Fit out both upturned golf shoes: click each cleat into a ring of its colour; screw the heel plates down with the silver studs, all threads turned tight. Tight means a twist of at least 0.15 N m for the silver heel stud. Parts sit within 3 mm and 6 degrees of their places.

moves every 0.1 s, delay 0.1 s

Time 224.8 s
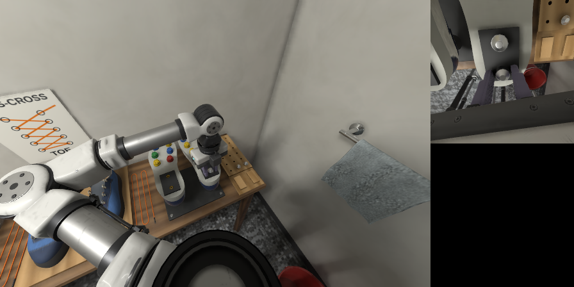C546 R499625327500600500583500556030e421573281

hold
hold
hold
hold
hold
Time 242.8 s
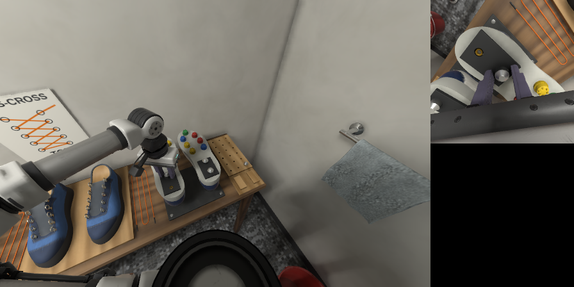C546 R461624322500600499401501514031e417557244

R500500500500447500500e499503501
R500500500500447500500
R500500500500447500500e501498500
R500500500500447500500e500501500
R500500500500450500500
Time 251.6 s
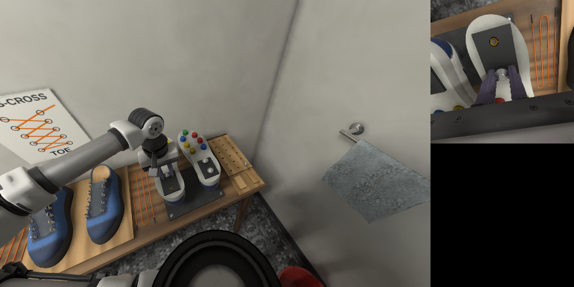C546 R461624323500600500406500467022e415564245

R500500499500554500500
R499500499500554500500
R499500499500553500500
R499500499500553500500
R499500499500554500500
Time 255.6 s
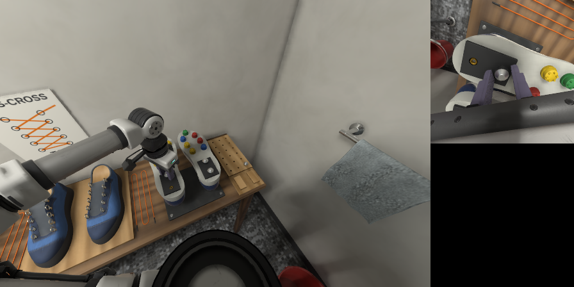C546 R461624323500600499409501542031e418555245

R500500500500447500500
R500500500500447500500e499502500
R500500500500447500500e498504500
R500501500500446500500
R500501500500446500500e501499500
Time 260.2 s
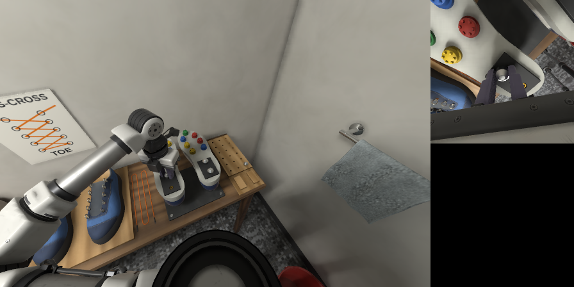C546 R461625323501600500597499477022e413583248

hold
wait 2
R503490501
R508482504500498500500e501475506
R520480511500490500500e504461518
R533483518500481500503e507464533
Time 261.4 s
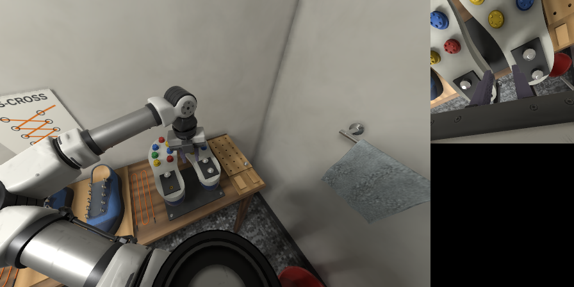C546 R484616335500600499597500525033e420563272

R548500525500466500500
R548500525501466499500
R548500525501466499500
R548500524500466500500e534498543
R548501524500467500500e536504542
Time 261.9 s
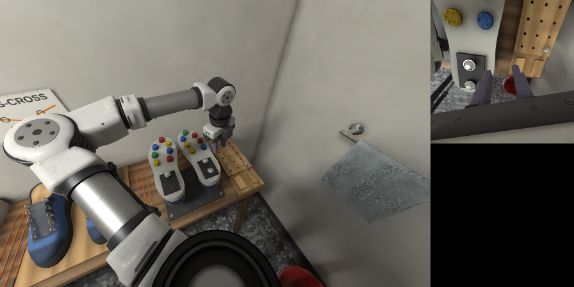C546 R507616347500600500569500573033e435554297

R548504524500467500500
R546509524500466500500
R542520522501466499500
R536532519501466499500
R525542513500466500500
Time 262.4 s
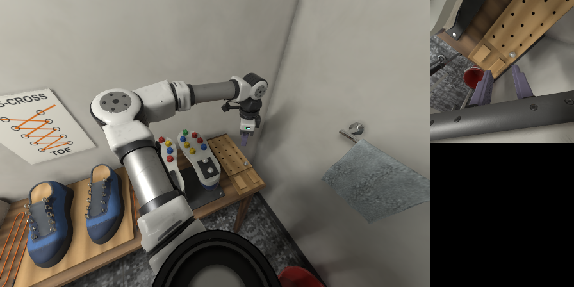C546 R534620361500600499508501600033e456554317

R515549508500468500500
R507553504501475500500
R502553501501483500500
R500548500
R499541500500497500500
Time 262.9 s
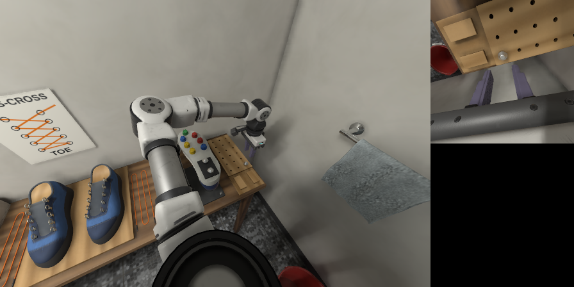C546 R542643365500600499461501592033e465564325

R499529500
R500519500
R500509500
hold
hold
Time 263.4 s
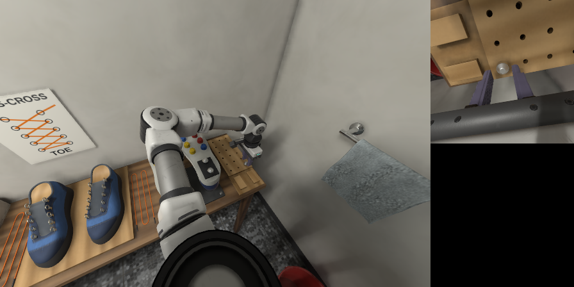C546 R542660365500600499456501590033e466571327

R500507500
R499513500
R499513500
R500509500
hold
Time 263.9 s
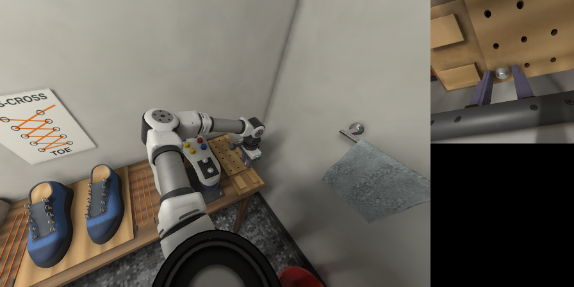C546 R542663365500600499456501590033e466573327

hold
R500500500500500500467
hold
hold
hold
hold
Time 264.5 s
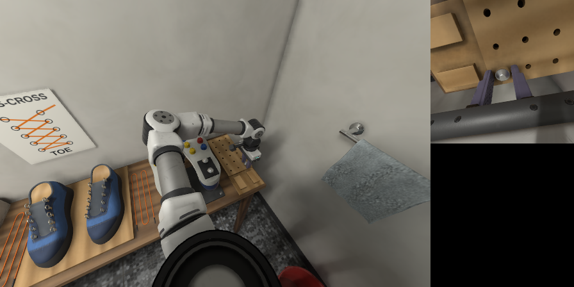C546 R542665365500600499457501590024e467574327

hold
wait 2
R500490500
R500478500
R500464500
R500455500
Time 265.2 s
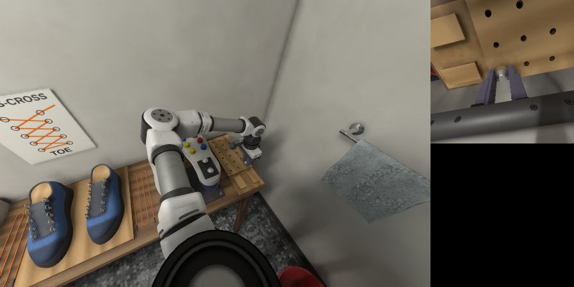C546 R542660364500600499457501590021e466571327

R500448500
R499446499
R495445496
R490447493500499500500
R480454486499491500500e477489483
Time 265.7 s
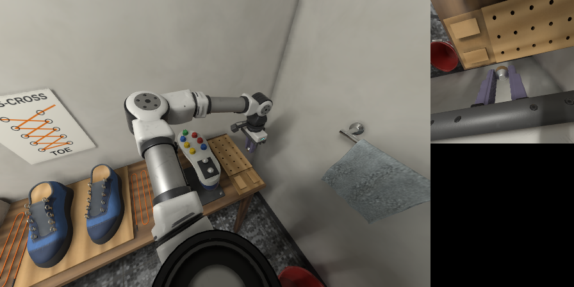C546 R541633364500600500457500590021e463557322

R471462480499480500500e467497478
R462475474499466499500e461502473
R457486471499455500500e458499466
R455494469499449500500e458505464
R455499468499448500500e460501458
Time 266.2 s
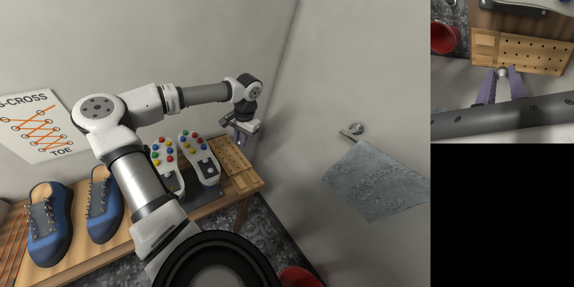C546 R527616354501600499427501569021e446554309

R454501468499449500500e464497453
R454501468499449500500e465505452
R454500468499449500500e469503448
R454501469499449500500e474494442
R454501469499448501500e479492439
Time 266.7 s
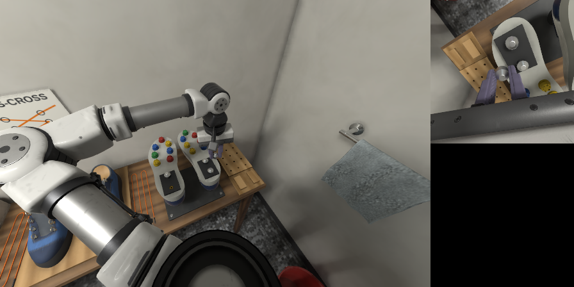C546 R503616337502600500402502481021e427555284

R454501468499448501500e480506441
R454501468499449500500e485506438
R455502469499449500500e493498437
R459504472499449501500
R466507477499449501500
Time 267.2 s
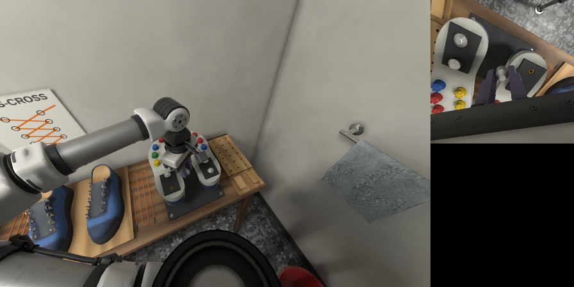C546 R479616320502600500458501409021e418555250

R478509485499449501500e501501472
R488510492500453501500e499506486
R495507497500470500500e500503494
Re501499499
hold
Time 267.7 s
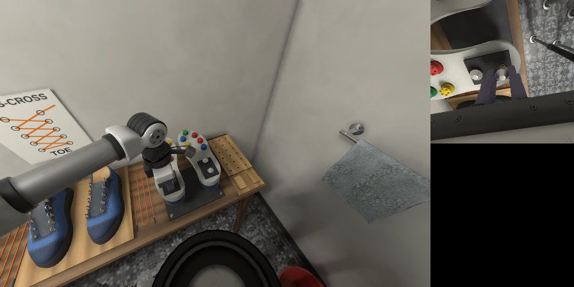C546 R466620311500600500546499411021e419553235

R500500500500500500500
R500501500
R500504500
R500508500
R500508500
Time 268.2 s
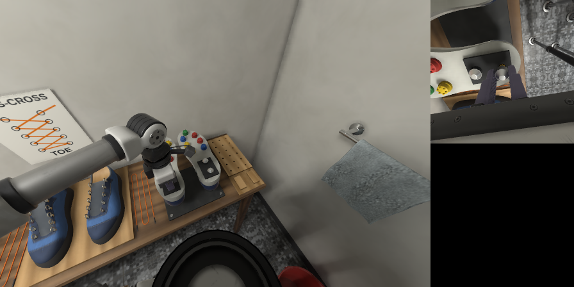C546 R466621312501600500547499412021e419554235

R500506500
R500505500
R500504500
hold
R500502500
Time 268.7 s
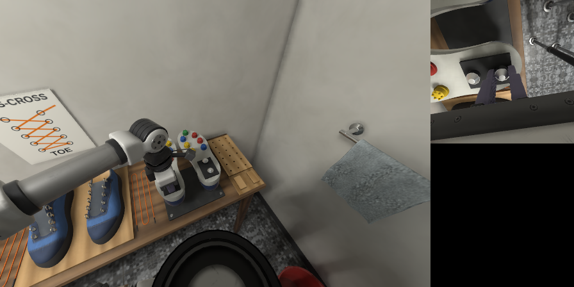C546 R466624311500600500547499412021e418555236

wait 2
R500502500500522500500
R500502500500544500500
R500502500500553500500e494521503
R500502500500554500500
R500502500500555500500
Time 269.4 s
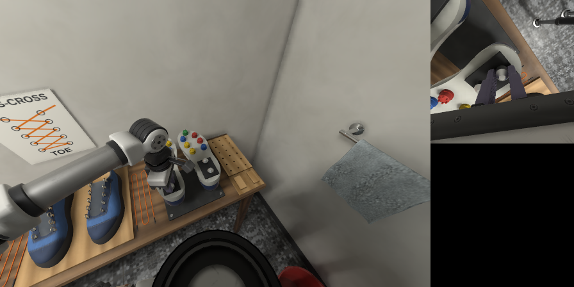C546 R466624312500600500490500401021e417560236

R500502499500555500500
R500502499500554500500e496521503
R500502499500554500500
R500502499500554500500
R500502499500554500500
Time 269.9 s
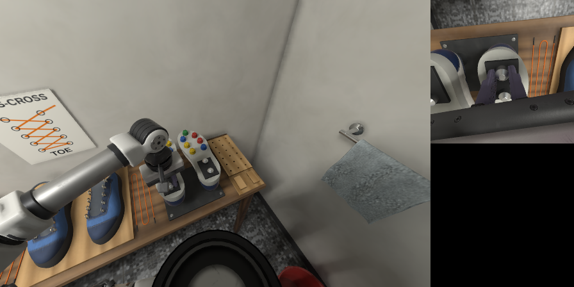C546 R466624312500600500412500453021e414570238

R500502499500555500500
R500502499499555500500e497519503
R500502499499554500500
R500502499499554500500e499511503
R499502499500554500500e501495498
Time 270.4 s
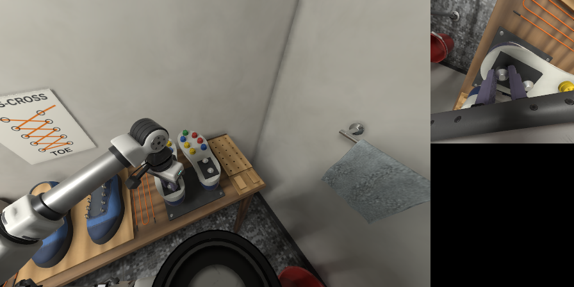C546 R466624312500600500412500548021e413578240

R499502499500555500500
R499502499500555500500
R499501499500554500500e501500500
R499501499500554500500e501494498
R499501499500554500500
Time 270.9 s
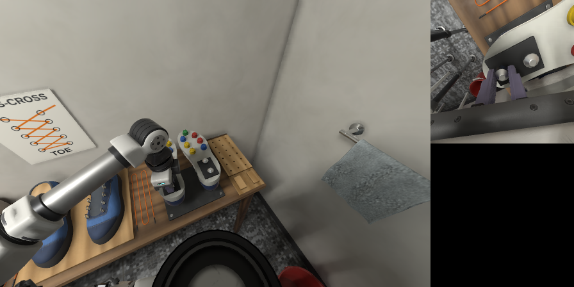C546 R466624312501600500491500600021e413578240

R499501499500554500500
R499501500500554500500e500497499
R499501500500555500500e501491499
R499501500500554500500
R499501500500554500500e499506500
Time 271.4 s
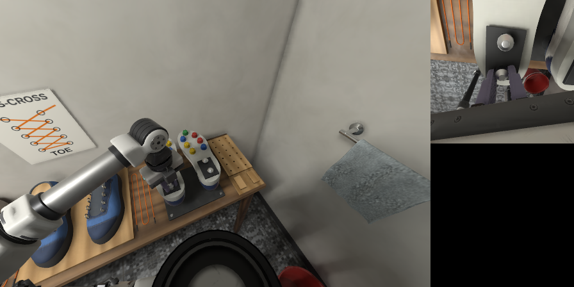C546 R466624312501600499571500570021e413577240

R499501500501554500500e501496498
R499501500501554500500
R499501500500551500510
R500501500500533500509
hold
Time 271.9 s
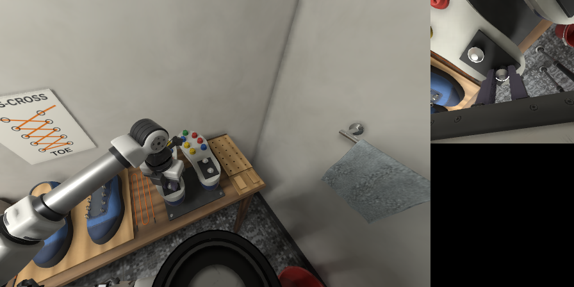C546 R466624311500600499597500475021e413579240

hold
R499500500500497500500
R499500501500478500500
R500500500500458500500e501487497
R500500500500448500500
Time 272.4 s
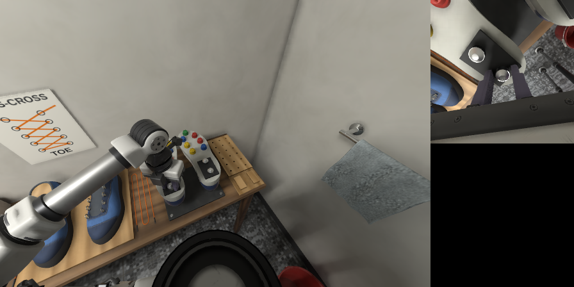C546 R466625312500600500600500492030e413579240

R500500500500446500500
R500500500500446500500
R500500500500446500500
R500499500500446500500
R500499500500446500500e503481496
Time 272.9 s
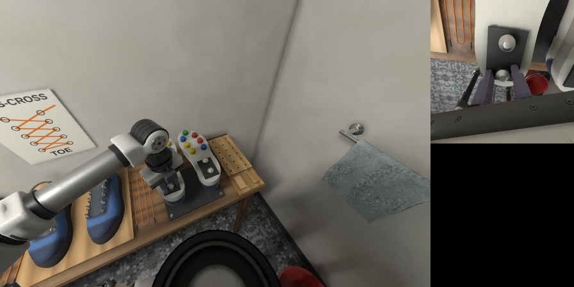C546 R466625311500600499570500572030e414571238

R500500500500446500500
R500500500500446500500
R500500500500446500500
R500500500500447500500
R500500500500447500500
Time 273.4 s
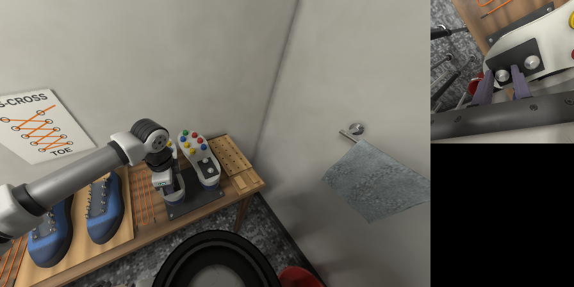C546 R466625311500600499469501595030e416561237

R500500500501446500500
R500499500501446500500e503493498
R500499500500446500500e500498498
R500500501500446500500e501497501
R500500500500446500500e500501500
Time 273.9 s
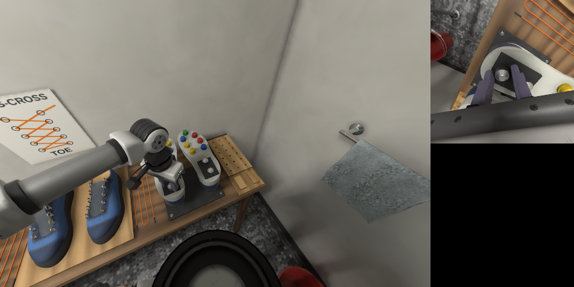C546 R466624311500600499403500526030e418555236

R500500500500446500500
R500500500500446500500e498504500
R500500500500446500500e499503500
R500500500500446500500e501498499
R500500500500446500500e500500500
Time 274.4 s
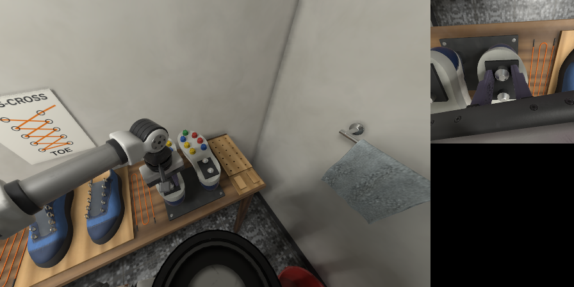C546 R466624311501600499425500434030e418555236

R500500500500450500500
R500500500500468500500e501496499
hold
hold
hold
